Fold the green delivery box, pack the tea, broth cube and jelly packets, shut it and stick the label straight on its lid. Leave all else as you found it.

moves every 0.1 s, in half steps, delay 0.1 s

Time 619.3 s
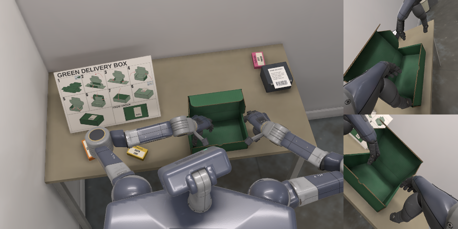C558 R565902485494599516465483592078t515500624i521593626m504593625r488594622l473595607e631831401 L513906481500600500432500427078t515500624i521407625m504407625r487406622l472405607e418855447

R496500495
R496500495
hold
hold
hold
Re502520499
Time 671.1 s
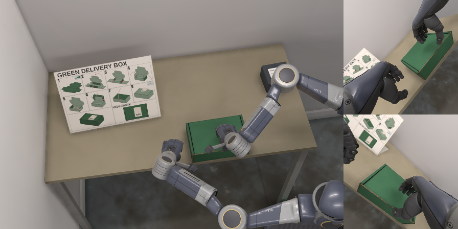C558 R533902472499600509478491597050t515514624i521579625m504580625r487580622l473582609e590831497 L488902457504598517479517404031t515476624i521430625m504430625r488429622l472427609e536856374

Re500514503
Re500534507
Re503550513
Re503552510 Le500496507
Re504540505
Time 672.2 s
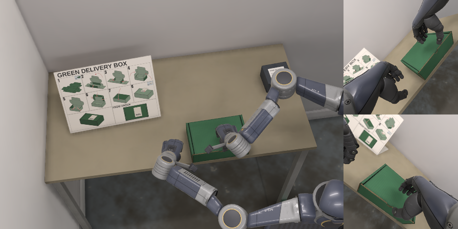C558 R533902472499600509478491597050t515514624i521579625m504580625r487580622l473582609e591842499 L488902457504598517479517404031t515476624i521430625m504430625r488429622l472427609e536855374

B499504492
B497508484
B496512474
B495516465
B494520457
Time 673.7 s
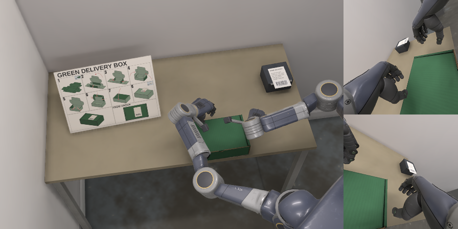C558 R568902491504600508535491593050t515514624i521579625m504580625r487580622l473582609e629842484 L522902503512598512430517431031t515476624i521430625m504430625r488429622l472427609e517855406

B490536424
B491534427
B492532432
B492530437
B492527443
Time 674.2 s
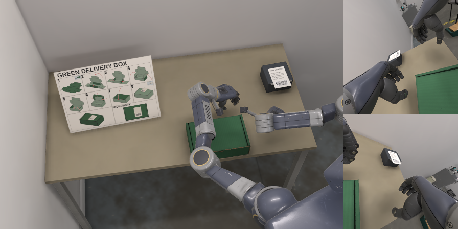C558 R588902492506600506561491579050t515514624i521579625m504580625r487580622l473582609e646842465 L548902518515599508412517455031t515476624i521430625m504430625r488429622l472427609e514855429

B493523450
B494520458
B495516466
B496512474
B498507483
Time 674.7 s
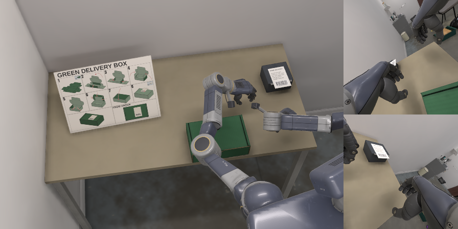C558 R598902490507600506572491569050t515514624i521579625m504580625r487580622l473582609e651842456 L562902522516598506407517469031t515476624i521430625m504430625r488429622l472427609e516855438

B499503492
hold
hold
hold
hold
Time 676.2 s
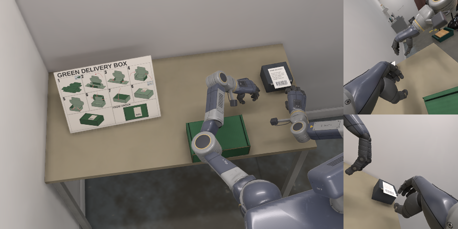C558 R608904528496574567505433574029t515525624i521569625m504570625r487571622l473573609e670840453 L565902522517598505406517471031t515476624i521430625m504430625r488429622l472427609e516855440

R512538559536472495500t500498500e515598481
R502558546534488502500e471608479
R495562536531494504500e443600478
R499540518518496501500
R500512503
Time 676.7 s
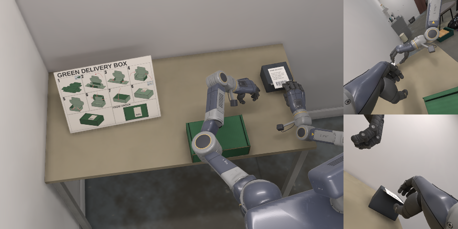C558 R609916543485551584491414551032t515524624i521571625m504571625r487571622l473573609e670864448 L565902522516599505406517471031t515476624i521430625m504430625r488429622l472427609e516855440

hold
R503500498501500502500
hold
hold
R497498515t500503500i500497500m500497500r500495500l500497500
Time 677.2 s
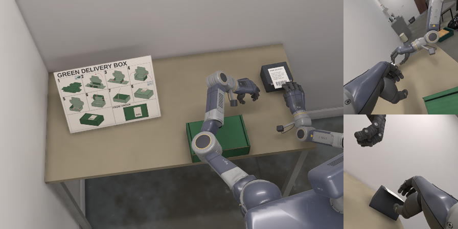C558 R609916543484550585491413549032t515524624i521571625m504571625r487571622l473573609e668866448 L565902522516599505406517471031t515476624i521430625m504430625r488429622l472427609e516855440

R496498531i500496500m500496500l500496500
R494498532t500503500i500496500m500496500r500495500l500495500
R497498525t500503500i500496500m500496500r500495500l500495500
R498496514i500496500m500496500r500495500l500495500
R499496506t500503500i500496500m500496500r500494500l500495500
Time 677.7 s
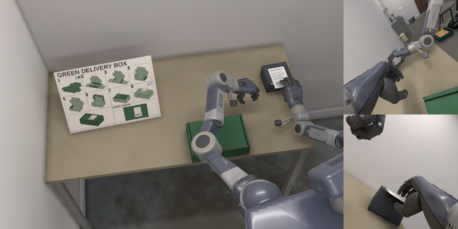C558 R608916551484550585491413549021t515528624i521564625m504565625r487563622l473566609e660868448 L565902522516598505406517471031t515476624i521430625m504430625r488429622l472427609e516855440

Ri500496500m500496500r500494500l500495500
Rt500503500i500496500m500496500r500494500l500495500
Rt499503500i500496500m500496500r500494500l500495500
Rt499503500i500496500m500496500r500494500l500494500
Rt500503500i500495500m500496500l500494500
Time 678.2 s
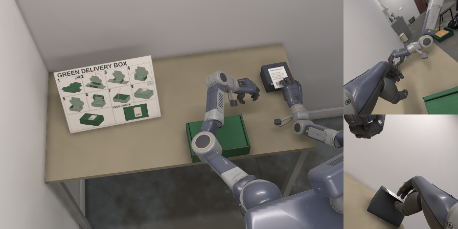C558 R608916551484550585491413549012t515532624i521559625m504559625r487555622l473558609e660868448 L565902522516598505406517471031t515476624i521430625m504430625r488429622l472427609e516855440

Rt500504500i500495500m500496500
Ri500495500m500496500
Rt500504500i500495500m500495500
Rt500504500i500499500m500496500
Rt500501500i500498499m500499500r501499499l500498500
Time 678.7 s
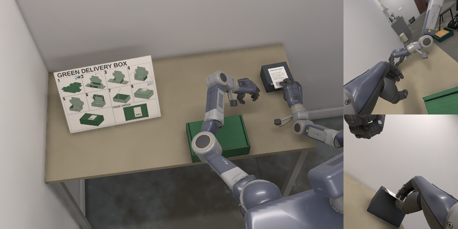C558 R608916551484550585491413549002t515536624i521553626m504553626r487552622l473553609e660868448 L565902522516598505406517471031t515476624i521430625m504430625r488429622l472427609e516855440

Rt502516494i499490496m500496497r501497499l500496500
Rt504532484i498481491m501491494r501496498
R502496499t506540476i498476487m501487493r501495497 Lt500504500i500495500m500495500r500496500l500495500
R501486502i497476487r501494497 Lt500507500i500493500m500493500r500493500l500493500
R499472506t505537478i497476487
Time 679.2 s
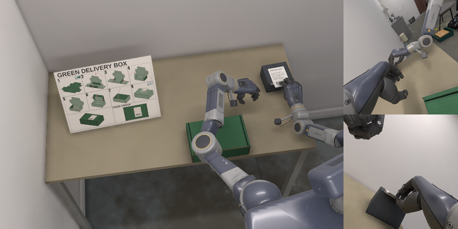C558 R608915551484549586491413548000t515541623i522551625m503552625r488551621l473549609e660868448 L565902522516598505406517471036t515478624i521427625m504427625r488427622l472425609e516855440

R499458511t506535479i497476487
R500450513m502488493l500498499
R499444511i498474486r500497499
R499440511e509464511
R500434510t505532481
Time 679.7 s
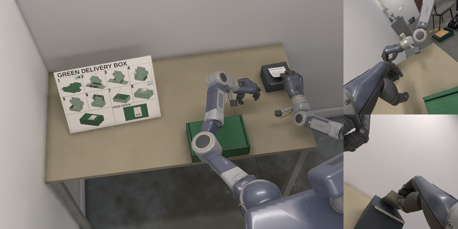C558 R607903555484550585491413549000t515544622i521552626m502552625r488545619l473548609e664861450 L565902522516598505406517471045t515483624i521423625m504423625r488422622l472421609e516855440

R497434502 L499498496
R485442484 L488498491500500503500
R468456464 L475498484
R445476444e488488504 L456496476499498506500
R424490427e472500503 L443496468498496507500
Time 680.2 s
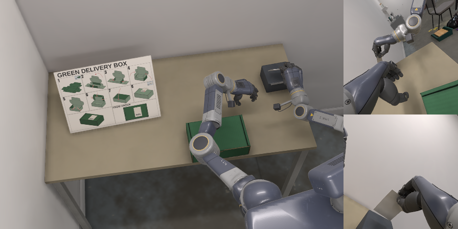C558 R600888549484550585491413549000t515544622i520552626m502552625r488545619l473547609e668851452 L559901519514599505406515470045t515483624i521423625m504423625r488422622l472421609e512855437

R416498420503502500500i498473485m503487492r500499500e460510500 L436494466498496507500
R416500420e452514499 L436496466498498507500
R419500421e446514499 L437496467499498508500
R421500420t504531482r500499500e442514497 L440496468497498510500
R419498421501502502500 L439496466497498510500
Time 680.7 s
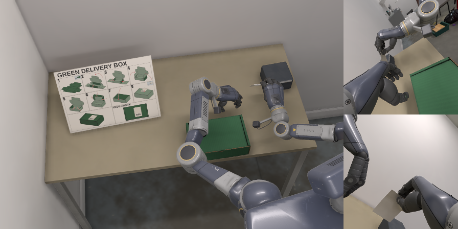C558 R578888530485549586491413548000t515544622i521552626m504552625r488544619l473547609e658854452 L542901512507600504406508467045t515483624i521423625m504423625r488422622l472421609e503854429

R419498421 L439496466498498507500
R419500421 L437494467498498507500
R419500421502502499500e423512478 L438494469499496508500e478488474
R422498421e417508473 L440496468499496508500e476488475
R422498421e420508468 L439496466499498508500e478488474
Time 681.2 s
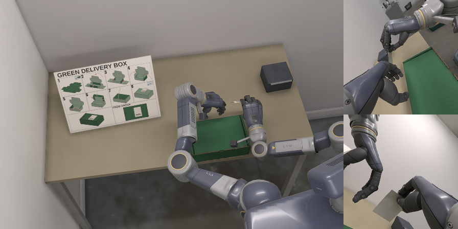C558 R555888509487548587492412547000t515544622i521552626m504552625r488544619l473547609e640858449 L524900503500600502407500464045t515483624i521423625m504423625r488422622l472421609e495853421

R420498422503500500500e418514459 L437496467496498508500
R420500422e414514450 L437494467496498508500
R430510428501502502500e419514444 L437496467499498508500
R441518439 L444496470499498508500
R468514464t503530483i497472484m501486491r501499500 L468496482
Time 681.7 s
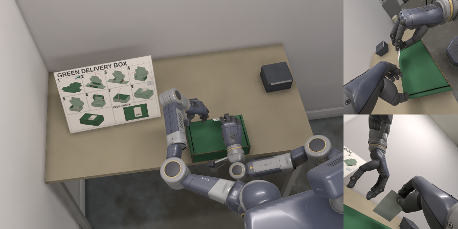C558 R532891487488547587493412546000t515544622i521552626m504552625r488544619l473547609e614862434 L504899494491600500408492463045t515483624i521423625m504423625r488422622l472421609e488849411

R493504488 L492498493498498501500
hold
hold
hold
hold
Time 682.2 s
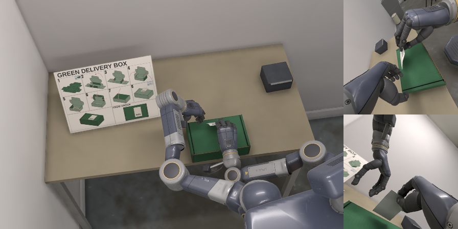C558 R531891486487547587493412547000t516543622i521552626m507552625r489543619l473547609e612863432 L503899493491600499408491462045t515483624i521423625m504423625r488422622l472421609e488849411

R500506507502498496500
R502516516502498493500
R506524511
R504526499
R503526488
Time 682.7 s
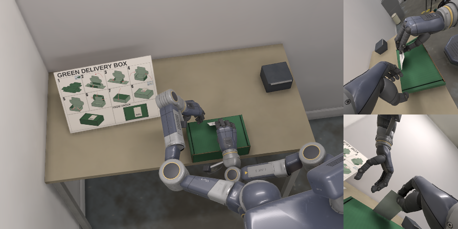C558 R531896488488547588490412546000t516543622i521552626m507552625r489543619l473547609e612864432 L503899493491600499408491462045t515483624i521423625m504423625r488422622l472421609e488849411

R504524482
R507524480499500498500
R507522480496500498500
R504522479494500499500 L504498499
R504522479492500499500t504530483 L509500498
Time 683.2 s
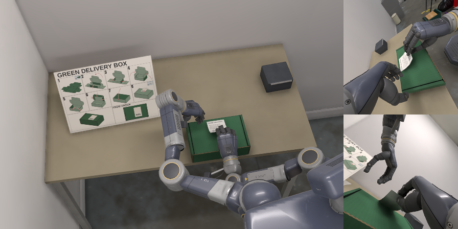C558 R531904483488549586489413548000t516543622i521552626m507552625r489543619l473547609e612869428 L503899493491600499408491462045t515483624i521423625m504423625r488422622l472421609e488849411

R505522481489500499500 L527504502
R507524482489500499500 L546510505
R505526484489500499500m498485490 L558520506
R503522485489500499500e498500497 L555524506
R503516488 L535516503
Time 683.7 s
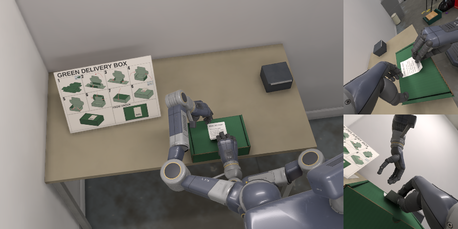C558 R532910479489558581488418556000t516543622i522552626m506552624r489545620l473547609e612870428 L514904495491600499408491462045t515483624i521423625m504423625r488422622l472421609e489853413

Rt503529484r500496497
hold
Rr501493496
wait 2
L502498499
Rm500486491r502492496 L503498500
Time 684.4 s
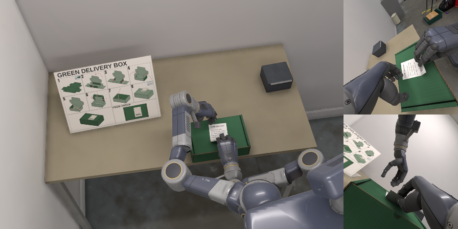C558 R532911478489558581488419557000t516543622i521552626m506552624r487546620l473547609e612870428 L516905495491600499408491462045t515483624i521423625m504423625r488422622l472421609e490853413

hold
hold
Rt503529485m502487493r503491495
hold
L506502498
